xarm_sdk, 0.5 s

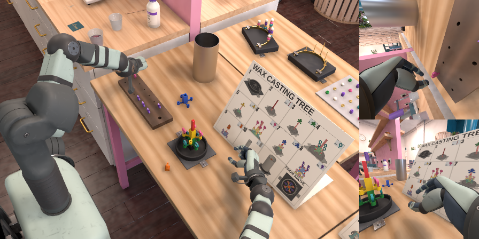R 618 21 76, -16 84 -52, 86 37 34, 16, tips 13 19 104, 13 59 105, 6 37 62, -9 34 55. L 536 572 73, -3 66 -75, -100 -6 -1, 6, tips 13 -26 105, 13 -52 106, 5 -36 63, -8 -34 55. Base. Camera 65 -477 1093, 36 54 -76, 84 -54 1
right.set_servo_cartesian([617.9, 21.5, 76.3, 146.9, -51.4, 140.4])
right.set_gripper_position(169)
right.move_thumb(12.6, 19.4, 104.2)
right.move_index(12.8, 59.3, 105.3)
right.move_middle(5.6, 36.8, 62.0)
right.move_ring(-8.7, 33.9, 55.0)
left.set_servo_cartesian([536.3, 571.6, 73.1, -179.5, 41.7, -86.3])
left.set_gripper_position(64)
left.move_thumb(12.8, -25.7, 104.7)
left.move_index(13.0, -52.2, 105.9)
left.move_middle(5.1, -36.4, 62.6)
left.move_ring(-8.1, -33.6, 55.4)
base.move(0.0, 0.0, 0.0)

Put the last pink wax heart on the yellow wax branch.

right.set_servo_cartesian([617.9, 21.0, 75.8, 146.8, -51.5, 140.5])
right.set_gripper_position(166)
right.move_thumb(12.7, 19.3, 104.2)
right.move_index(12.7, 59.2, 105.3)
right.move_middle(5.6, 36.9, 62.1)
right.move_ring(-8.7, 33.8, 54.6)
left.set_servo_cartesian([536.7, 576.8, 64.7, -179.3, 41.8, -86.1])
left.set_gripper_position(60)
left.move_thumb(12.8, -25.8, 104.7)
left.move_index(13.5, -52.9, 105.9)
left.move_middle(4.7, -36.6, 61.7)
left.move_ring(-8.1, -33.6, 55.5)
base.move(0.1, 0.1, 0.0)
